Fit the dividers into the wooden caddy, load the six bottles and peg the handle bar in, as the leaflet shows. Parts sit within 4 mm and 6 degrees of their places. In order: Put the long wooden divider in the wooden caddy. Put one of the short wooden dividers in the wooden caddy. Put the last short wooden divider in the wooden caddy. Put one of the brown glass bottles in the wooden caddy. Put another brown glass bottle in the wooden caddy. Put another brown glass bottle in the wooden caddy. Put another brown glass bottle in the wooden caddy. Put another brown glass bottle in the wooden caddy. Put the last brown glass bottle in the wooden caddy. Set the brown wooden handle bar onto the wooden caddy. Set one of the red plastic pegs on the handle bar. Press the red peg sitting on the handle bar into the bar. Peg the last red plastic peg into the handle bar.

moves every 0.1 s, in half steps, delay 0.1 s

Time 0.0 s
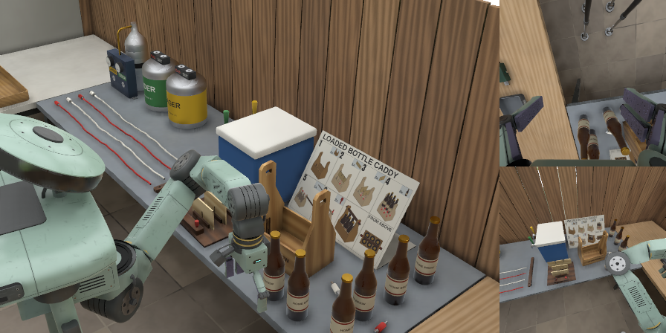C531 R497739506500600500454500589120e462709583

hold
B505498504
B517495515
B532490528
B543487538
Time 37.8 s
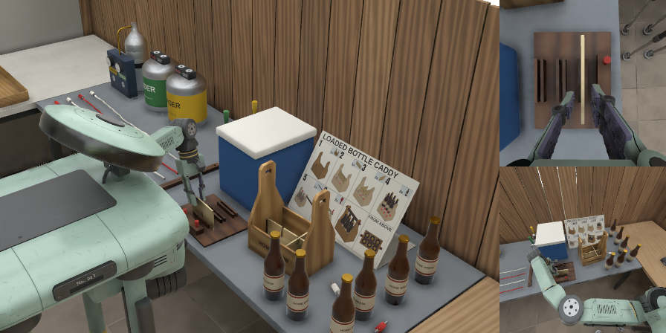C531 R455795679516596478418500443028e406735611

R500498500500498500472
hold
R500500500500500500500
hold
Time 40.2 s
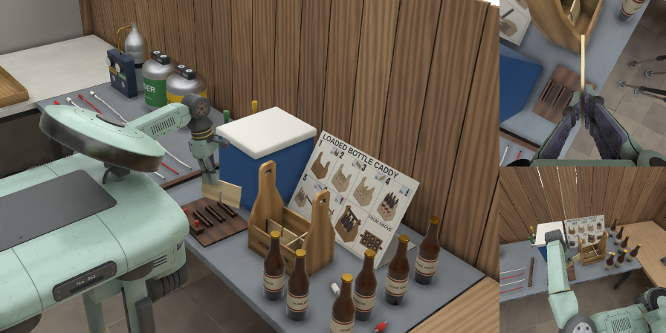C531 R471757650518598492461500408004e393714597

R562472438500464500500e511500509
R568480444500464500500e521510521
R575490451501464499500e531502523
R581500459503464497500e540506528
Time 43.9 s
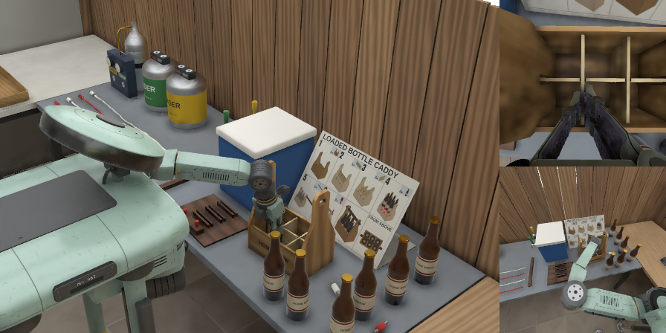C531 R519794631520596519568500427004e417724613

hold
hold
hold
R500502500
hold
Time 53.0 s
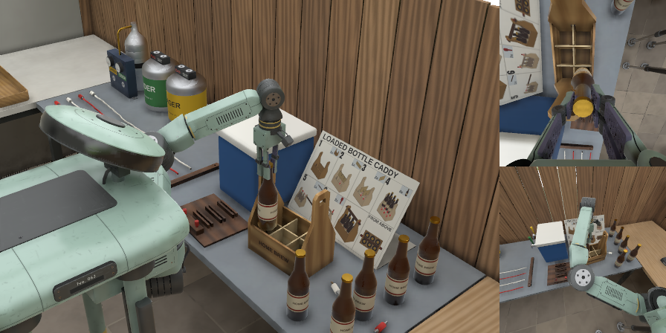C531 R513741637500600500427500432028e433712613

R500540500
R500548500
R499552499
R499548499
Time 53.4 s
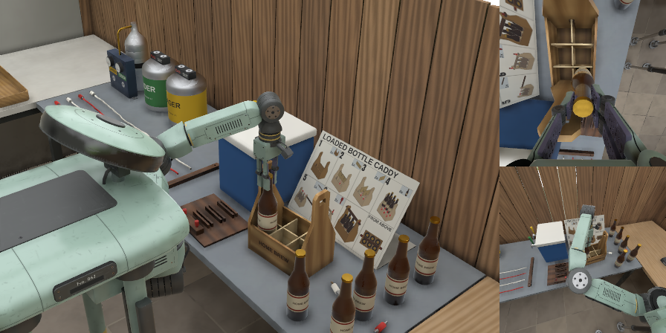C531 R513751637500600500427500432028e430717614

R499538499
R500526500
R500520500
R500516500
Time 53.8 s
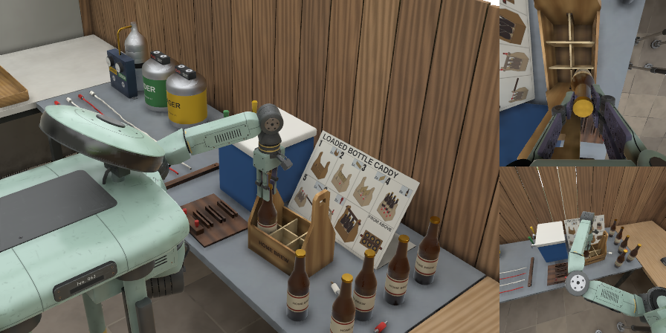C531 R513760637500600500427500432028e429721615

R500508500
hold
hold
R499502499500500500514
hold
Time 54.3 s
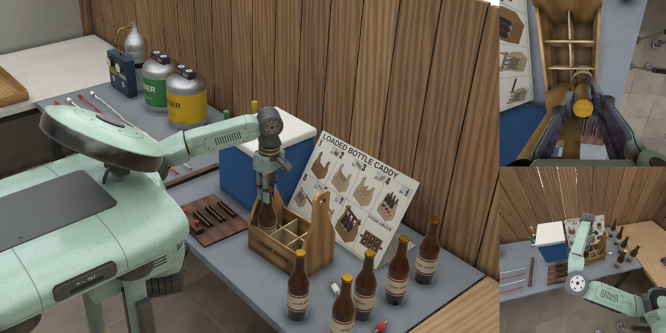C531 R513762637500600500427500432028e428723616

hold
hold
hold
hold
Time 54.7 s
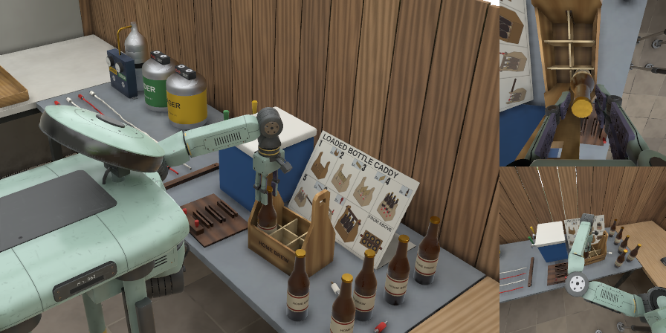C531 R513762636500600500427500432042e428723616

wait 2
R500480500
R500458500500500500510
R501444499
R503440494
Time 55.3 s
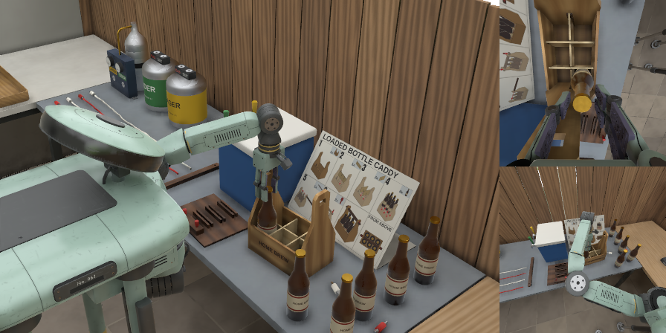C531 R513758637500600500427500432042e429721615

R507440476
R511442455
R519452431500502500500
R521462411
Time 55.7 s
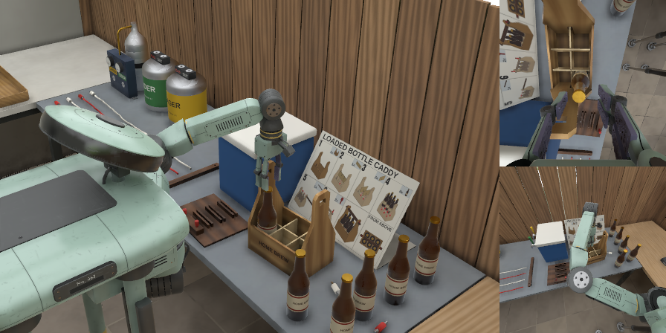C531 R514744631500600500427500432052e431714613

R524474402
R526484398
R527492400
R527496397
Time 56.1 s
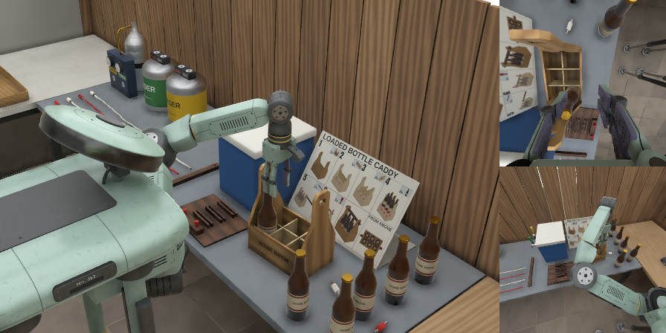C531 R520738611500600501426500432052e435708611

R527498397
R527504400
R527510400e547492496
R527516400e557506503
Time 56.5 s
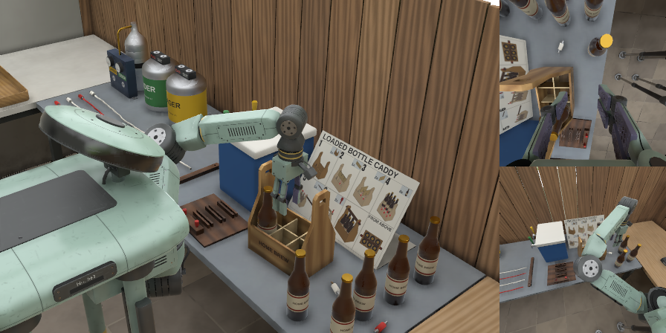C531 R526738588500600501426500432052e442703609

R526526410e554506500
R523538421e545504497
R514544443e540522506
R509542469e532540516
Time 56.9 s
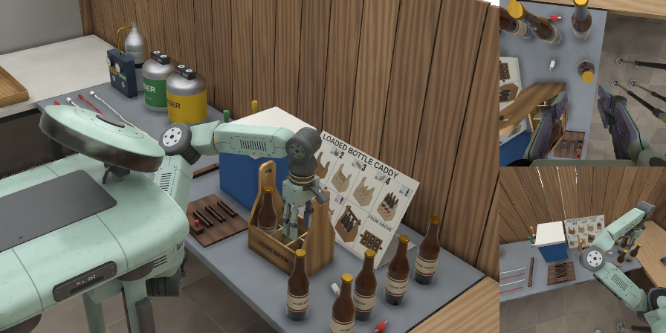C531 R531743568500600501426500432052e454703608

R504526490e518530513
hold
R499500499
hold
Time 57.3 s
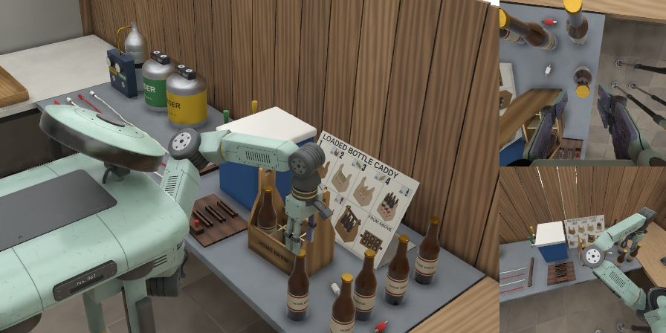C531 R532749564500600500426500432052e458709611

R501504501
R501520501500502500500
R500536500
R500544500
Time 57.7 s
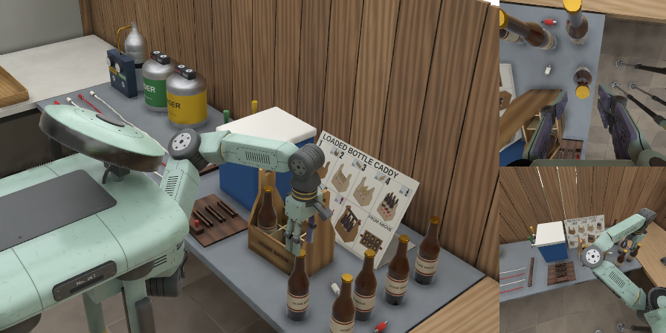C531 R532751564500600500426500433052e458710611

R500546500
R500544500
R500538500
R499522501
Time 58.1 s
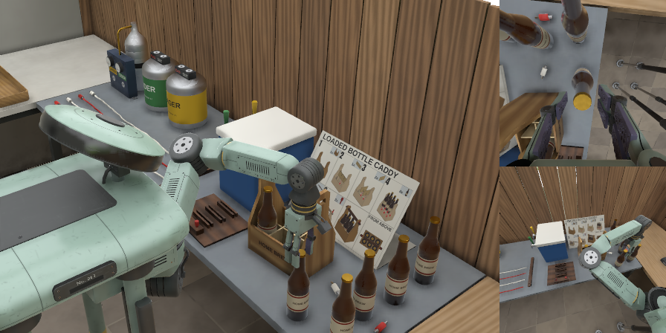C531 R532761564500600500426500433052e458714613

hold
hold
R501500499500500500460
R500500500500500500460
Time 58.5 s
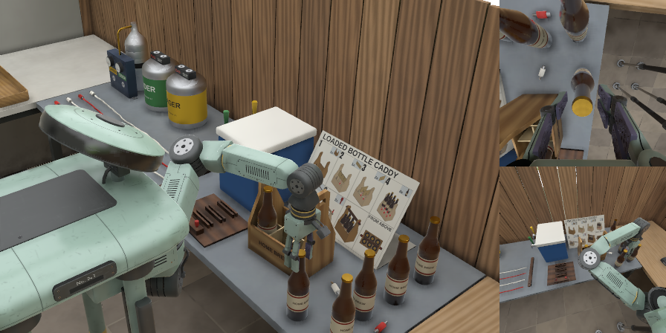C531 R532764564500600500426500433052e458715613

R500500500500500500460
R500500500500500500460
R500500500500500500460
hold
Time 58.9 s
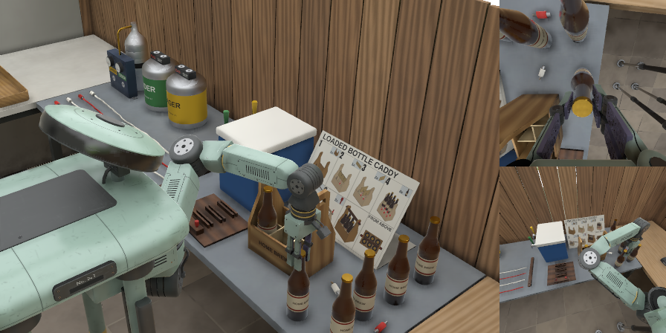C531 R532764564500600500426500433029e458715613

hold
hold
hold
hold
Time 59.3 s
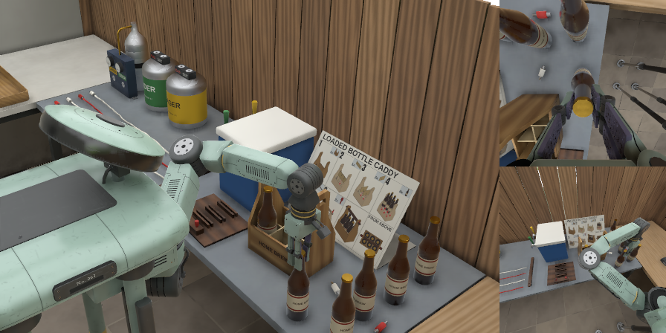C531 R532764564500600500426500433028e458715613

hold
hold
R500482500
R499464501
R494454511
